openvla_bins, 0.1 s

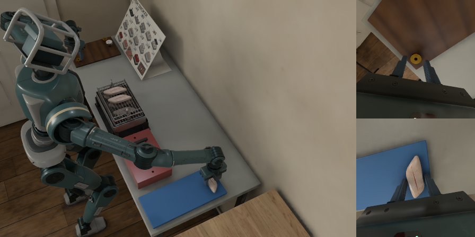R 151 284 1698, -3 63 78, 89 -34 31, 46. L -584 -361 2162, -3 62 78, 90 35 -24, 44. Base. Camera 2319, 3 -63 -78

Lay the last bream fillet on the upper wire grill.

128 128 128 128 128 128 105 128 128 128 128 128 128 102 128 128 128
